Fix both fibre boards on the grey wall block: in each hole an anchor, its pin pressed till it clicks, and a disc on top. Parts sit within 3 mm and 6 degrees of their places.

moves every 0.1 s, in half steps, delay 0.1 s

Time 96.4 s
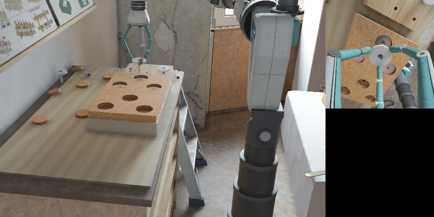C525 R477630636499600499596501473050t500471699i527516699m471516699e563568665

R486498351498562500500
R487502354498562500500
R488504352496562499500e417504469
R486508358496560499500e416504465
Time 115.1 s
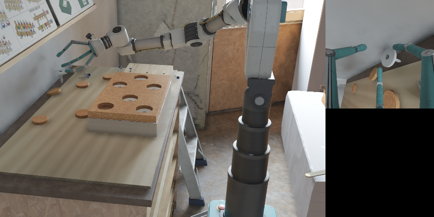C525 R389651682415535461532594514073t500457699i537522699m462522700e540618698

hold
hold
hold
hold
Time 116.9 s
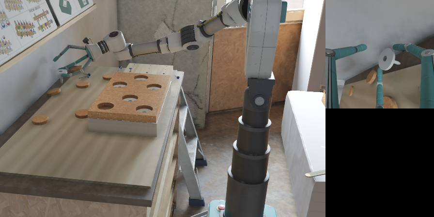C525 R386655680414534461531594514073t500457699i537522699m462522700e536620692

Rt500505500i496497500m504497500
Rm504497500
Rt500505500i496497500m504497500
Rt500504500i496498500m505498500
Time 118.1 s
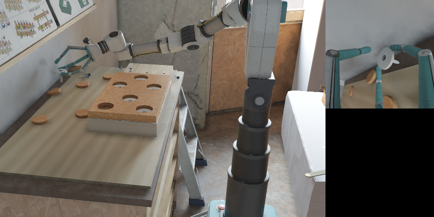C525 R386655680414534461531594514055t500469698i532516699m468516699e536620692

Rm504501500
Ri495500500m505500500
Ri494499499
Rm506499499
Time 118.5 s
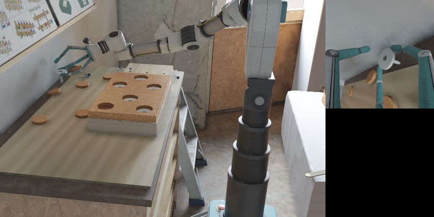C525 R386655680414534461531594514059t500466699i532518700m468518700e536620692

Ri493498499
R502496498m507499499
Ri492498499
Rm507498499
R502496498m508498499
Ri491498498
Rm509498499
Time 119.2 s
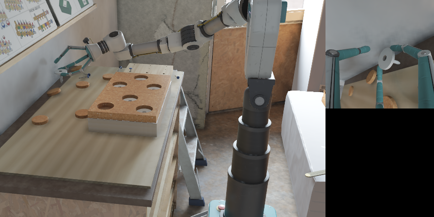C525 R386655680414534461531594514058t500466699i531518700m468518700e536620692

Ri491497498
R508482493i491498498m510498498
R520456486502498498500m510497498
R543438471505492495500i490498498m511497498
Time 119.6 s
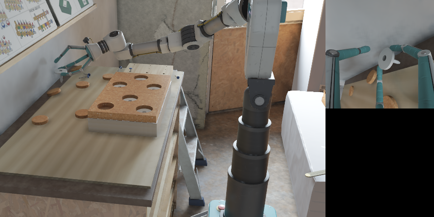C525 R386654680414534461531594514058t500466699i531517700m468518700e536620692

R575434449508486492500
R599440432510480490500i489498498
R611446422511476488500m512497498
R614446419511474488500
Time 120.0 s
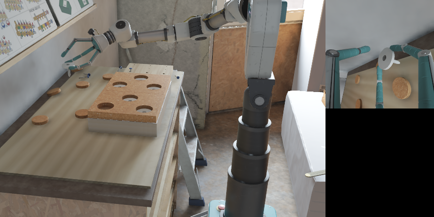C525 R399644671419540457534591521057t500466699i531517699m469517700e546613705

R612446418511474488500i488498498
R611446416511472488500
R609446415508472490500m513498497
R604450408508468490500i487498498
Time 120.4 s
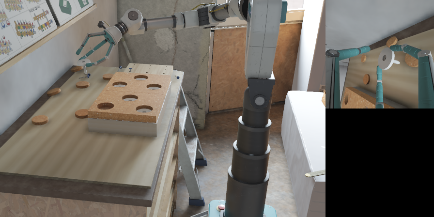C525 R417636658428548449536588531057t500466699i531517700m469517700e556602715

R596456400507462487500m514498497e505470513
R580462389507456487500e478482499
R562472376505450489500i486498498e451498481
R546482367502446490500
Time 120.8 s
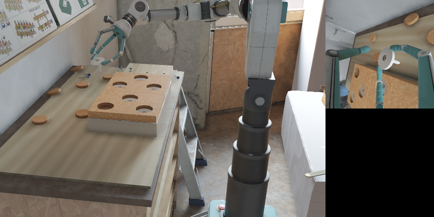C525 R436629638446556437534583544057t500466699i531517700m469517699e558595719

R535490362500442492500i485498498m514498498
R525494360495440493500m515498498
R521498359491440496500
R519500357484442499500i484498497
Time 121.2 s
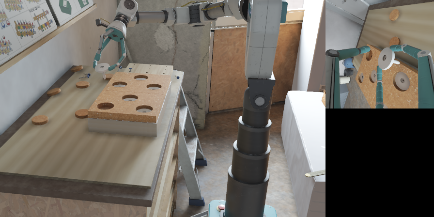C525 R443627616470557424522582553057t500466699i531517700m469517699e543599710

R521502357480444500500
R521502357475446501500m516497497
R521502357471448504500
R520510373471456504500i483498496
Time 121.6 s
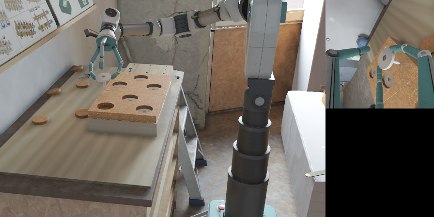C525 R448627587504546411503589546057t500466699i531517700m469517700e526607693

R515524403477468503500
R511528443485482503500m517497497
R508518473i483498496
Ri482498497
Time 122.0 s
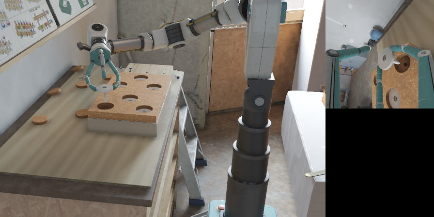C525 R451630571520534408493594533057t500466699i531517699m469517700e518614676

Rm518497497
hold
Ri482497496
R500498498i481497496m519497496
R500502498
R499522496
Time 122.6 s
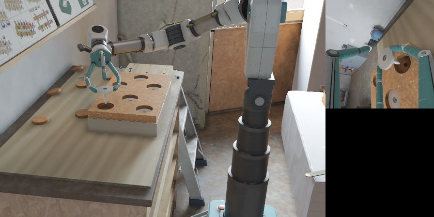C525 R452631571520534408493594533057t500466699i531518700m469517700e518615675

R499546496
R499562494i480496496m520497496
R501560496t500496500i483498496m517499496
R503540497t500491500i489501497m511503497
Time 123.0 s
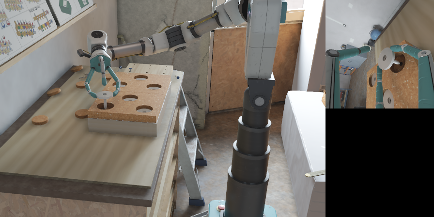C525 R451637571520534408493594533057t500466699i531518700m469517700e518617674

R502518498t500488500i493504498m507505498
Rt500492500i495505498m505505498
Ri496503499m503503499
Ri497502499m502501499
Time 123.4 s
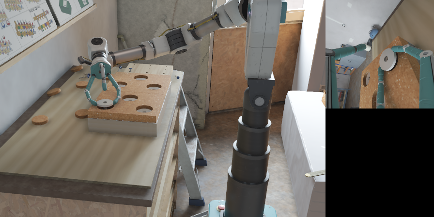C525 R451643570520534408493594533069t500455699i532522699m469523699e519619672

Ri499500500m501500500
Ri501500500m500499500
Ri502499500m498499500
Ri503500500m497499500
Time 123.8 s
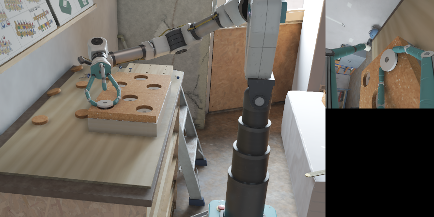C525 R451643570520534408493594533072t500454699i532524698m467525698e519619672

Ri505500501m495499501
Ri506500501m495500501
Rm496500501
hold
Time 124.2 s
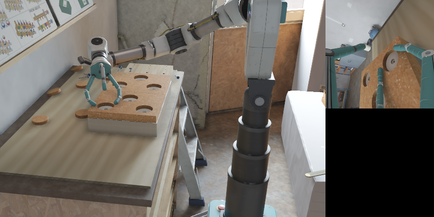C525 R451643570520534408493594533076t500454699i537524699m463523699e519619672

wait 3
R502500498
hold
R500500498
hold
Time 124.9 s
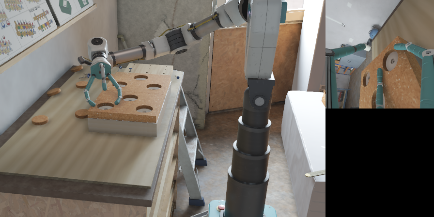C525 R451643570520534408493594533079t500454699i539523699m461523700e519619672

hold
hold
R507476514506500501500
R515458536511498505500t500503500i498498500m502498500
R526454575525498510500t500508500i493495500m507495500
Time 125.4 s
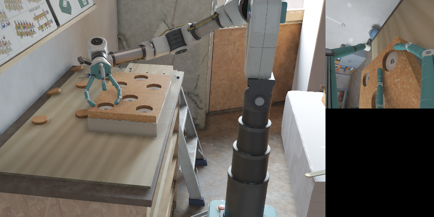C525 R451643571520534408493594534079t500454699i539523699m461523700e519619673

R536466606536498514500t500512500i490494500m510494500
R541476628544498516500t500512500i490494500m511494500e532422605
R544480635546496516500t500512500i490494500m511494500
R546482633546494514500t500512500i489494500m511494500
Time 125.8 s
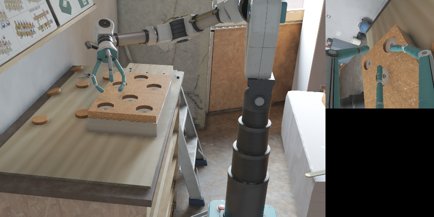C525 R456637588517552416486585550056t500466699i530517700m470517700e523609688

R545484631546494514500t500501500i499499500m502499500
R545484631546494514500t500512497i484491495m516491495
R542484632548494515500t500502500i498499500m503498500
R538488633548494513500t500503501i497499501m502499501
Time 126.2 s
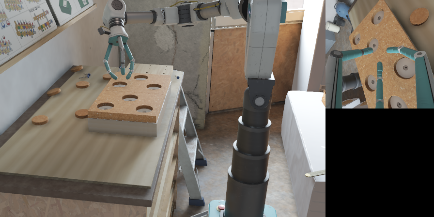C525 R464636613513575435478566571034t500476699i521512699m480511699e531595703

R532496632548494513500t500509498i489494497m511494497
R520508631546492512500t500525491i470483487m530483486
R506520630546492512500t500498501i503501501m496502501
R490534627545492510500i513508505
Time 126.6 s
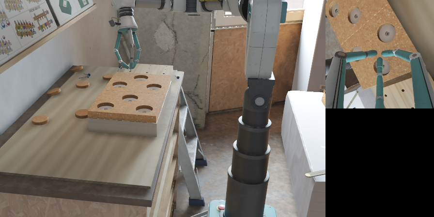C525 R469637636509589456471545585011t500486697i510506697m491505697e540585712

R477546622543494509500
R468554618541494509500
R463556611539496511500m499501500e505488505
R468556587531496509500
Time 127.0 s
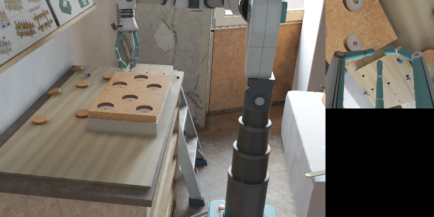C525 R466645663504599484465516592028t500480700i517510699m482510700e542582715

R478552561521498505500
R489534530512498503500
R497516512
hold
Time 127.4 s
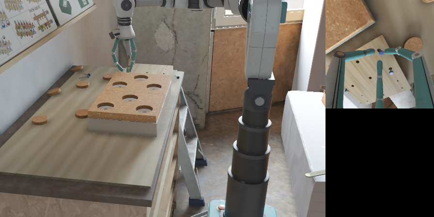C525 R461655677501600499463502593028t500480700i518510699m482510699e542582715

hold
hold
R499506496500492500500
R499516494500486500500
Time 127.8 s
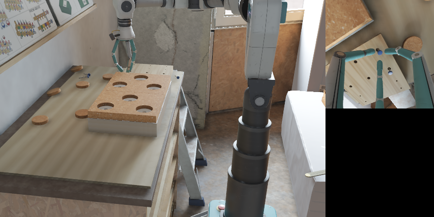C525 R461655678500600500463500593028t500480700i518510699m482510699e542582715

R499524494
R501524494502492500500
R503514497
hold
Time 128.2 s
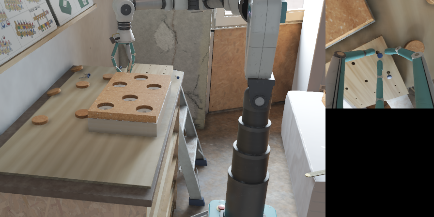C525 R461659677501600500457500590028t500480700i518510699m482510699e542583714

hold
Rt500503500i498499500m502499500
Rt500505500i496498500m504498500
R500498498t500506500
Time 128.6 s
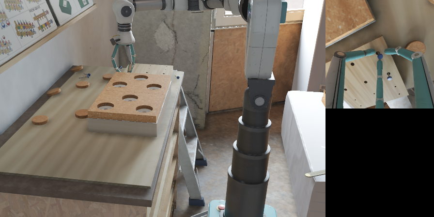C525 R461660677500600500456500590026t500481700i517510699m483510699e542583714

Ri496498500m504498500
Rt500503499i497498499m504498499
Rt500507497i491495497m509495497
R503496497t500501500i499499500m501499500
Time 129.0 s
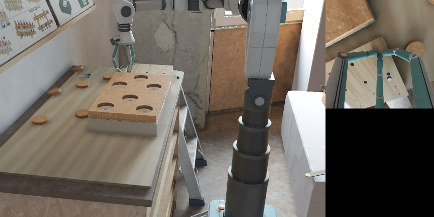C525 R461660677500600500456500590014t500487699i512507699m488507699e542584714

R506496489t500504499i496498499m504498499
R510496484t500507498i491495497m509495497
R510498484t500509496i488493495m511493495
Rt500508497i490494496m510494496
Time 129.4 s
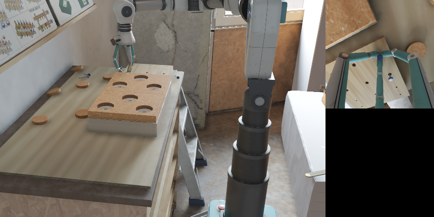C525 R462660676500600500456500590002t500493697i506504697m494504697e542584714

R503498497t500507498i492495497
hold
hold
hold
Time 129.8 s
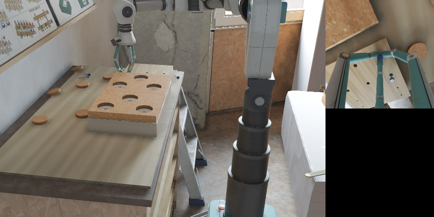C525 R462660675500600500456500590000t500494697i506504697m494504697e542584714

R501470496
R499446496
R493432494
R490440492
R490460492
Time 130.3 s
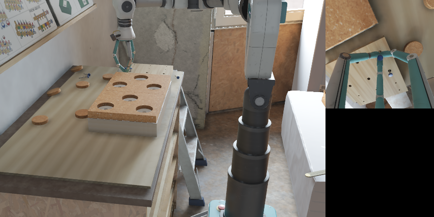C525 R461653675500600500456500590000t500494697i506504697m494504697e541581714

hold
R500492498
hold
hold
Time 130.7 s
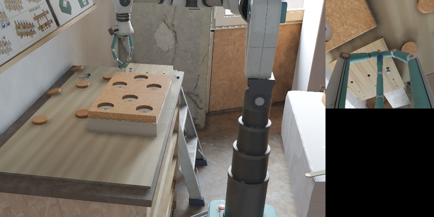C525 R460649675500600500456500590000t500494697i506504697m495504697e540580713

R506474491500504500500
R512452482500508500500
R531442454500518502500
R549450425500530500500
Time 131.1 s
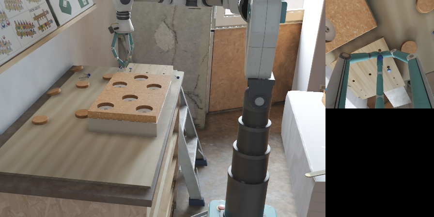C525 R460645674500600500458500591000t500494697i506504697m495504697e540579714

R564464404500538500500
R568474394500542498500
R569490392500544500500
R568502398498542500500
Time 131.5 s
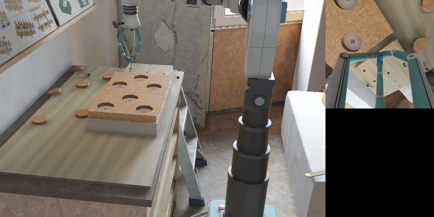C525 R468639662500600500474500597000t500494697i506504697m495504697e539577713

R552520421498532500500
R536530449498522498500
R518526475
R506512489
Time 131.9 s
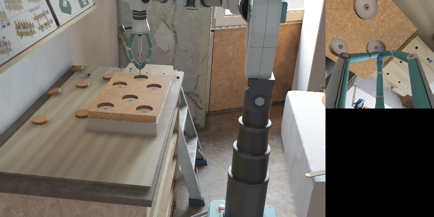C525 R479641644500600500498500600000t500494697i506504697m495504697e536580711

hold
hold
hold
R500508498
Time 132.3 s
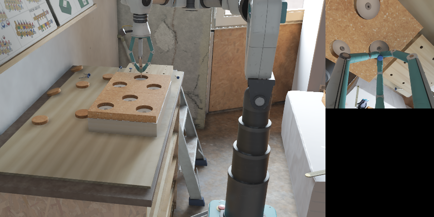C525 R480643643500600500500500600000t500494697i506504697m495504697e536581711

R499518496
R499524496
R499520496
R500512498
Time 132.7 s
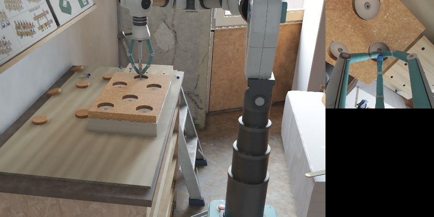C525 R479646643501600500500500600000t500494697i506504697m495504697e536582711

hold
hold
hold
R503508497
R503514497
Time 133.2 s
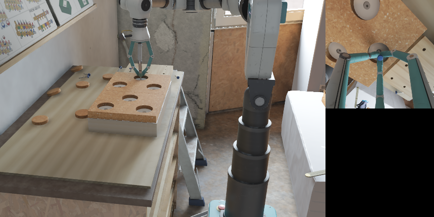C525 R479647643500600500500500600000t500494697i506504697m495504697e536583711

R503514497
hold
Ri491495496m507495497
hold
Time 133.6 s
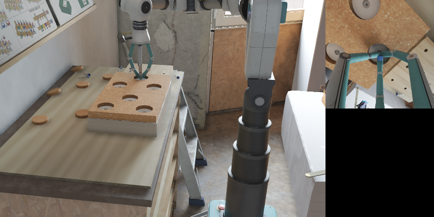C525 R479650643501600500500500600000t500494697i506504697m495504697e536584710

hold
Rt500503499i496497498m504497498
Rt500501500i501500500m501500500
Rt500499500m499501500
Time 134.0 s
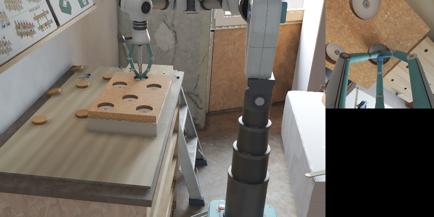C525 R479650643500600500500500600001t500494697i506504697m494504697e536584710

Rt500498500i501501500m499501500
Rt500497500i502501500m498501500
Rt500497500m498501500
Rt500496501i504502501m496502501
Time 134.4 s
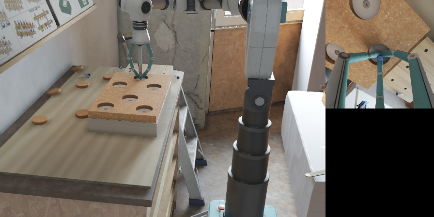C525 R479650643500600500500500600005t500491697i508505697m493505697e536584710

Rt500495501i504502501m495502501
Rt500495501i504502501
Ri503502501m497502501
Rt500498501i503501501m498501501
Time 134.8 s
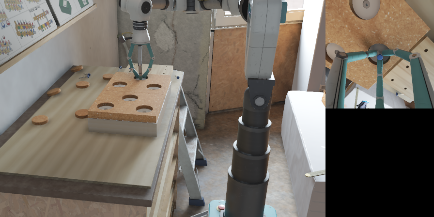C525 R479650643500600500500500600016t500485698i512507698m488507698e536584710

Rm498501501
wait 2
R500470502e505482507
R497446514500502500500t500497500i503502500m497501500
R487442550502510502500t500496500m497502500
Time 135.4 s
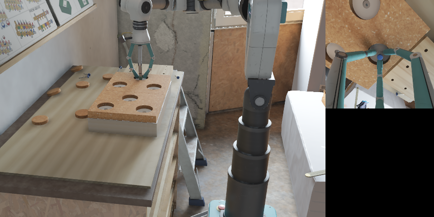C525 R479650643501600500500500600021t500483699i515508699m486508699e536583711

R476464589500518500500
R467496620500524500500
R465518632500524500500
R464532635502524500500
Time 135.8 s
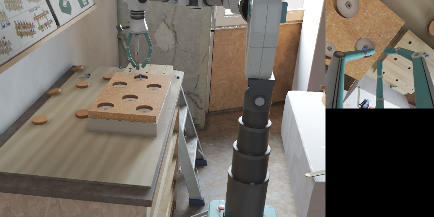C525 R476642656500600499509501600028t500479699i517510699m483510699e542579715

R464534635502524500500
R464534633502524500500
R466534628502524500500
R473538603502520502500
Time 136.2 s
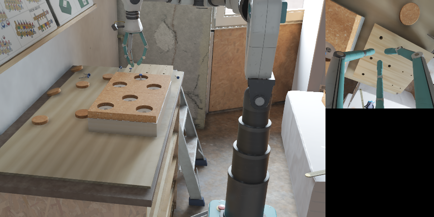C525 R470647678501600499521500598028t500479699i517510699m483510699e549580719

R482540572502514502500
R492528535
hold
R500500500
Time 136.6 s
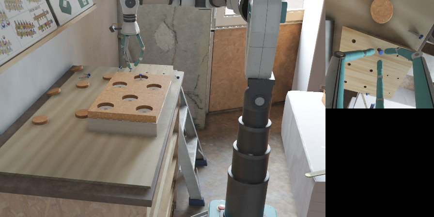C525 R465655696500600499533500595028t500479699i517510699m483510699e551581719

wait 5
R501496496
hold
hold
R503496497
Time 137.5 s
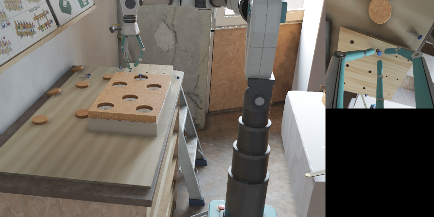C525 R465655696500600500533500594028t500479699i517510699m483510699e551581719

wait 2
R500506498
R501516496500498500500
R501524496
R503522497
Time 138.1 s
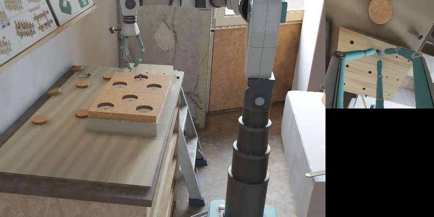C525 R465657696500600500533500595028t500479699i517510699m483510699e551582719

R503514497500498500500
hold
hold
Rt500503500i498499500m502498500
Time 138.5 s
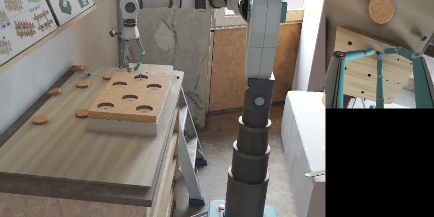C525 R465660696500600500531500595028t500479699i517510699m483510699e551583719

Rt500505500i496498500m504497500
Rt500505500
Rt500504500i496498500m504498500
Rt500503499i497498499m504498499
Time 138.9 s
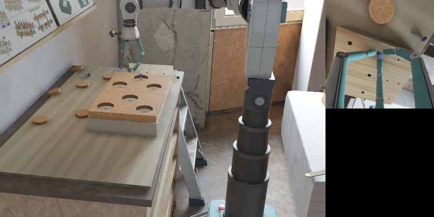C525 R465660696500600500531500595019t500485699i514508699m486508699e551583719

Rt500507498i492495497m509495497
R501498496t500501500i499500500m501500500
R498498489t500503499i496498499m504498499
R498498483t500507498i491495497m509495497
